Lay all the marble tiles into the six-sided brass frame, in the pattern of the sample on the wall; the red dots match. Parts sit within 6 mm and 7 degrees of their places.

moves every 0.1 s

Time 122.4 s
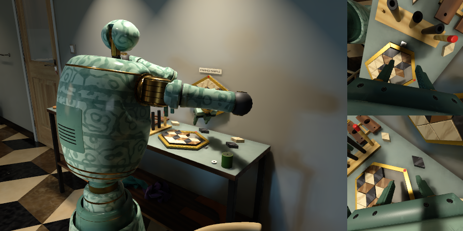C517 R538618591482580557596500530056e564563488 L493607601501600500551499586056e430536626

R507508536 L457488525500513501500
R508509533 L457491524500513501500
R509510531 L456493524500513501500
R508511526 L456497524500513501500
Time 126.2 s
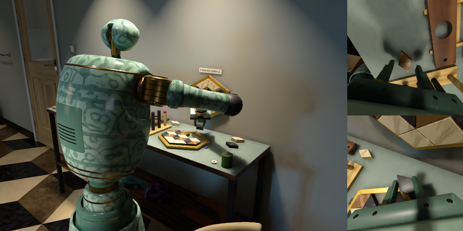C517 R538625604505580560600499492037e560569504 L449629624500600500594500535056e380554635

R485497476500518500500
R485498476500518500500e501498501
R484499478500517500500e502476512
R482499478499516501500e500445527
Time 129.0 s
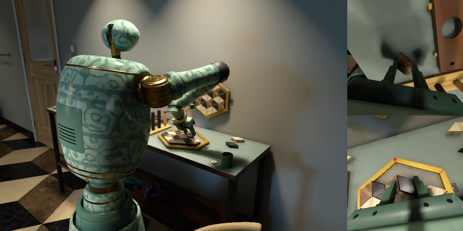C517 R524630582538580546577500436045e549539528 L449635624500600500594500535037e381557635

R503497498498497501500 L499490499501497500500
R506494497497494502511 L500479500501494500500
R511493495496492503500 L500466500500492500500
R515494493495491504500 L500457499499491500500
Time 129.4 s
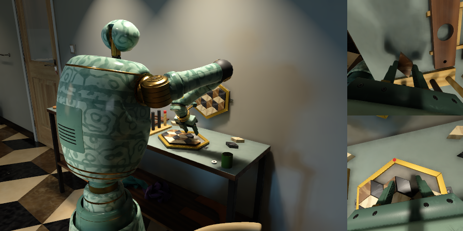C517 R527628581533583545582499442056e553536522 L449626624500600500590500543037e380553635

R518496492494490504500 L501452499500490500500
R521497491494489504500e515498467 L505450497500490500500
R522497490494489504500e515502465 L516456492500490500500
R523498489493489503500e511502470 L528464486500490501500
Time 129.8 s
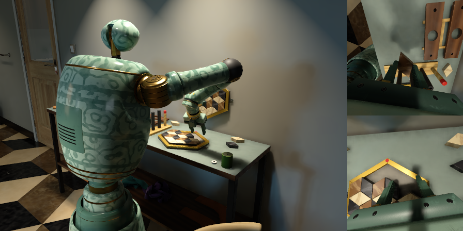C517 R536627577520589542590500456056e559535508 L452606622501600500583499556037e381542635

R524499490493488503500e508500474 L537476480500490501500
R523499490493488503500e507502476 L541488477500490500500
R523499489493489502500e506503478 L543494475500490499500
R523499489493489502500e504503483 L545496474500490499500
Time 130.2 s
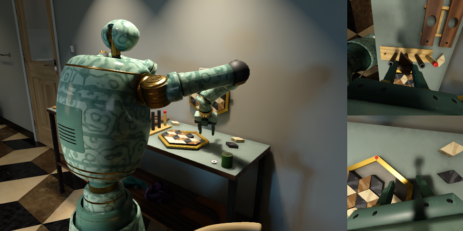C517 R547627573510593534596500473056e562535497 L470599613499600501573500568037e402534634

R522500490493488502500e503505488 L544497474500490499500
R523500490493488501500e503507489 L544499474500490499500
R523500489492488501500e503508490 L544500473500490499500
R523500488492489501500e502508494 L544500473500490499500
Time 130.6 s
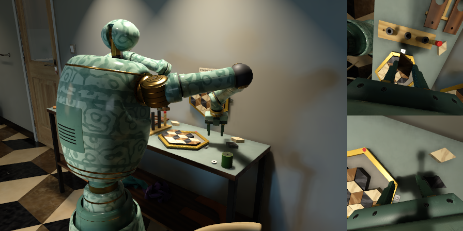C517 R557627569503597525600500490056e564538492 L490599601499600501562500579037e424531628

R523500489493489500500e502509494 L544501473499490499500
R522500489493488500500e501507498 L543502473500490499500
R521501489492488500500e500503502 L543504473500490499500
R520501490493489499500 L543505473500490499500
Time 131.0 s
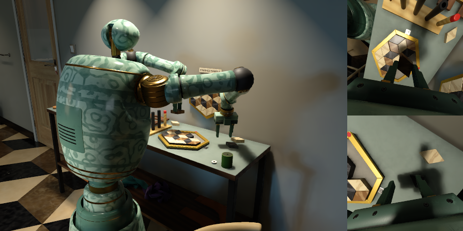C517 R566627564499599515600500505056e564541491 L507599591499600500550500587037e444531616

R518502490493489499500 L542509474500490499500
R517502491493489498500e499502507 L541513474500490499500
R513502493494490498500e500506506 L535523478500490498500
R509503495494491498500e500506508 L527534482500490498500
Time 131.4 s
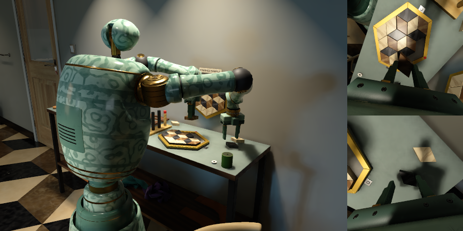C517 R575629560499600503597500524056e564542493 L527606578499600500534500594037e459538600

R505502497e500503505 L517540490500490499500
Re500500502 L508540496500490499500
R499498500500500500500 L502533499501491499500
L499524501501492499500
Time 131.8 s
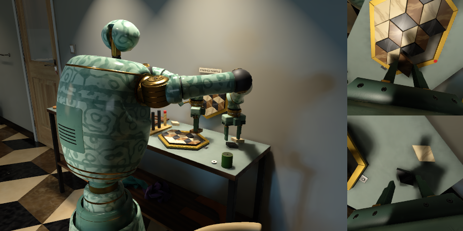C517 R576629559500600500596500528056e564543495 L532623575500600500520500598037e464549593

L499513501500495500500
hold
hold
L499499500
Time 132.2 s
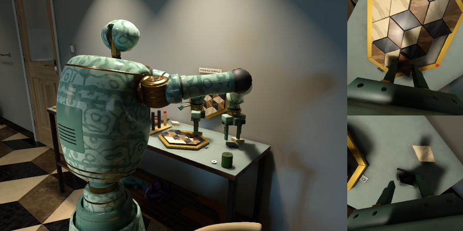C517 R576629559500600500596500528056e564543495 L531626575500600500516500599037e464551593

R500501499 L500500500
R500506499500499500500 L501505500
R501511499 L501509499
R500511500 L498507499
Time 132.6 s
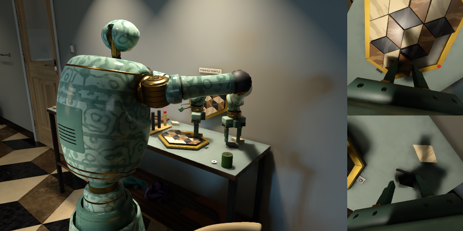C517 R576633559500600500596500529056e564544495 L532629575500600500516500599037e465553592

R500508500 L495505499
R500505499 L495504500
R499504499 L498504500
R500503500 L500503500
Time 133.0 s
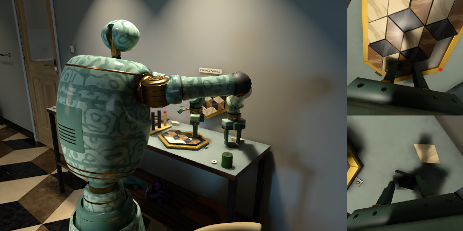C517 R576635559500600500596500529056e564546496 L531631575500600500516500599037e464554593

R500501500
R499500500
R499499499500500500473 L499500500500500500510
L499500500500500500508
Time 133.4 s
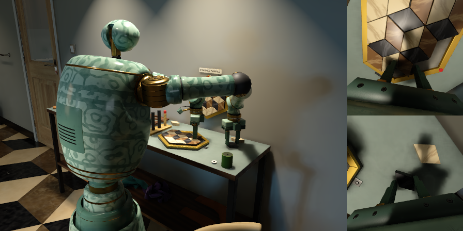C517 R576636559500600500596500529037e564546496 L530632575500600500516500599047e464554593

hold
hold
L500497500
R499495500500503500500 L499489500500499500500
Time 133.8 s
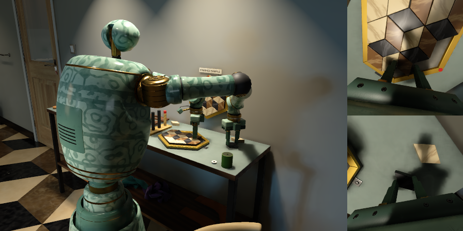C517 R576636559500600500596500529037e564546496 L531631575500600500516500599045e464554593

R498490501500507500500 L497478500500498500511
R494486502500510499500 L490468503500497500500
R490485502500512500500 L482462507500497500500
R485486503500512500500 L470465513500496500500
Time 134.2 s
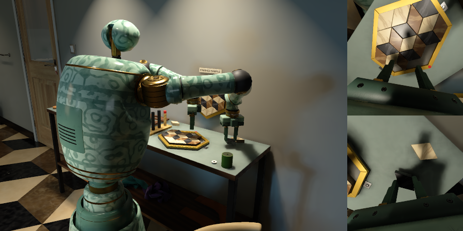C517 R574630560500600500599500512037e564544495 L525617577500600501511499599056e460544599

R482488504500513500500 L461471518500496500500e470466534
R479491505500514500500 L455478522500497500500e465470534
R478493506500513500500 L453484523500497501500
R477494506500513500500 L452488524499496501500
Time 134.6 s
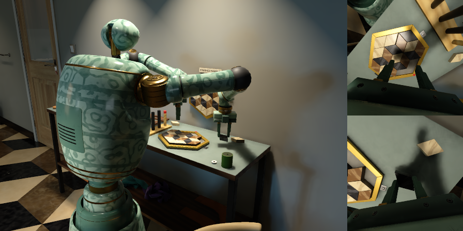C517 R564626562500600500600500492037e564541496 L506608587501600501506499600056e445531614

R477496506500513500500 L452491524499496501500
R477497506500513500500 L451493524500497501500
R476498506500514501500 L451494525500497501500
R476498506500514501500 L451495526500497501500
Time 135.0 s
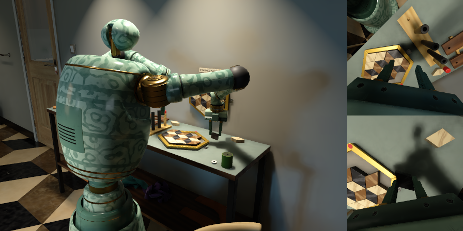C517 R554625565500600500596500471037e563540499 L485605598501600500501500600056e425526626

R477498506500513500500 L452497526500496501500
R478499506500513500500 L451498526500496501500
R479500505500513500500 L452498525500497501500
R480501505500513500500 L452499526500497501500
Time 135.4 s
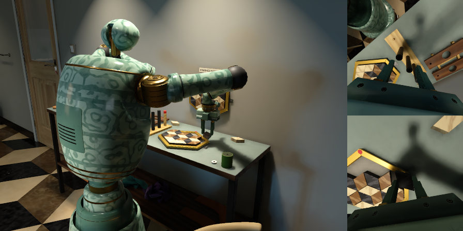C517 R544625568500600500588500452037e562541503 L464604609501600500495500600056e401526632

R483501504500513500500 L452500525500496501500
R487502503500512500500 L451501526500496501500
R490503502500510500500 L451501526500497501500
R495501501500506500500 L453502526500497501500
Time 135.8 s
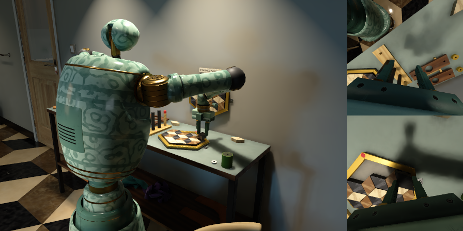C517 R539627569500600500579500438037e561542506 L442604620501600500490500599056e376530632

L452504526500497501500
L453504526500497501500
L453505526500496501500
L452507527501496501500
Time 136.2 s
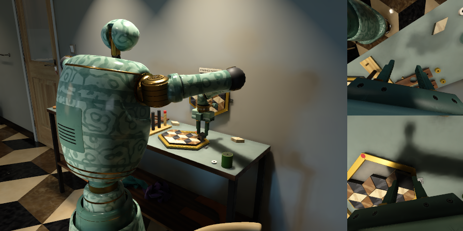C517 R539627569500600500578500438037e561543506 L422606632501600500485500599056e353540624

L452509527501496501500
L453511526500497501500
L453514526500497501500
L455519526500496501500
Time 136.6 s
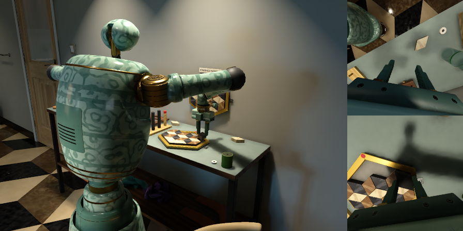C517 R539627569500600500578500438037e561543506 L402611643501600500480500598056e337551613

L458524525500496501500
L465529520500496501500
L473533515501497501500
L484530509501497501500
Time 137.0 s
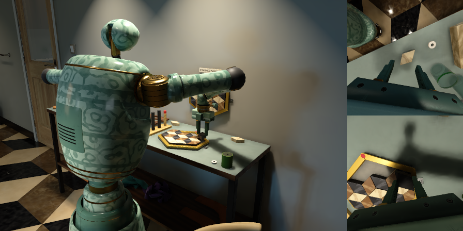C517 R539627569500600500578500438037e561542506 L388624651501600500475501597056e333555607

L492524504501497501500
L497513501
hold
L499500499500500500500
hold
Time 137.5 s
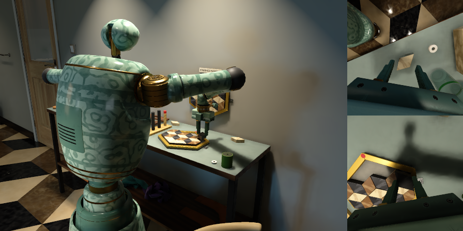C517 R539627569500600500578500438037e561542506 L387629652500600500473500596056e333555607

R500501499 L500501500
R500506498 L500506500
R500510498 L500511499
R498508499500499500500 L500511500
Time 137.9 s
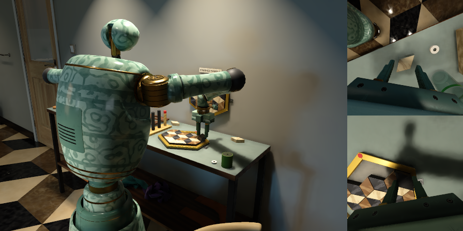C517 R539629569500600500578500438037e561544506 L387631652500600500473500596056e334555608

R496504500 L500508500
R497504500 L500506499
R499504500 L500504499
L500503500
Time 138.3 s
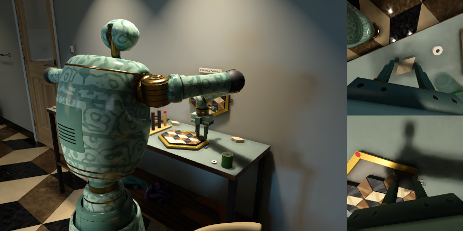C517 R538631569500600500579500438037e561545507 L388635652500600500473500596056e334555609

R500501499
hold
hold
R499499500500500500510 L500499500500500500473
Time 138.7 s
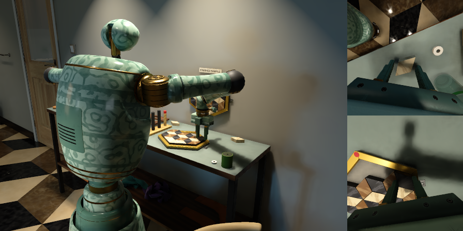C517 R538632569500600500579500438037e561546507 L388635652500600500473500596056e335555609

R499499500500500500508
hold
L500500499
R501499500500501500500 L500498499
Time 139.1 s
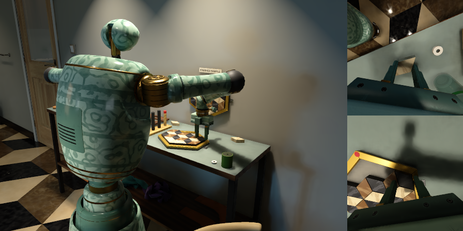C517 R538632569500600500579500438045e561546507 L388635652500600500473500596037e335554609

R505496500500504500500 L501489499500501500500
R509492501500507500511 L503478499500502500500
R515492502500509500500 L508467496500503500500
R521494503500511500500 L515460492500503500500
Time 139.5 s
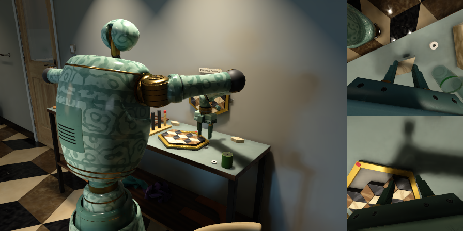C517 R543629570500600500571500430056e561545506 L390624651500600500476500597037e333555608

R526495503500513500500 L526460488500503500500
R529496503500513500500 L536466485499504500500
R531498504500513500500 L542473482499504500500
R531499505500513500500e500500500 L544479481500503500500
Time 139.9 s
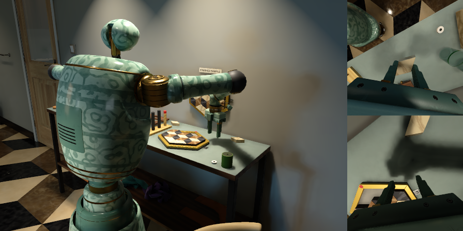C517 R556628572499600499555500417056e562545505 L406610644500600500481500598037e339550614

R532498505500514499500e499499503 L547482480500504500500
R533498505500514499500 L548485479499504500500
R532499504501513500500 L549488478499504499500
R531500504501513500500 L548490479500503499500
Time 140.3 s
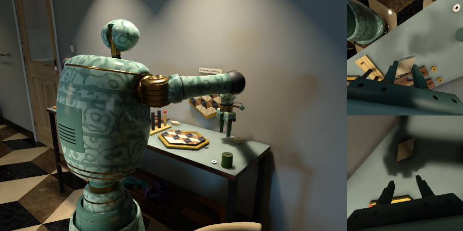C517 R571628574499600500537500407056e561546506 L428604635500600500487500599037e354543625

R530499504500513499500 L549491479500503500500
R529500504500513499500 L549493479500504499500
R526501504500513500500 L549494479500504499500
R522502503500513500500 L549494479500503499500
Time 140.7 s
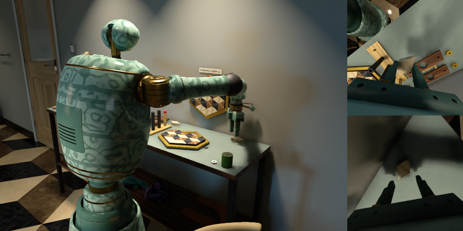C517 R583628576499600500517500401056e560549511 L450601626499600500492500600037e376536633

R518503502500512499500 L549495479500503499500
R513503502500510499500 L550496479500504499500
R507501501500506500500 L550497478500504499500
L550498479500504499500
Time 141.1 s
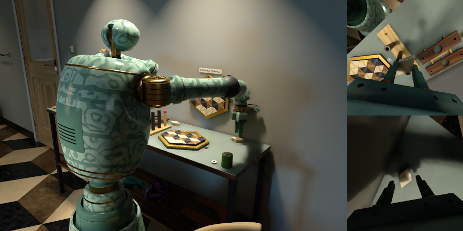C517 R588629577499600499504499400056e558552515 L472600616499600500498500600037e400532634

L550499479500504499500
L550499479500503499500
L550501479500503499500
L549503480500504499500
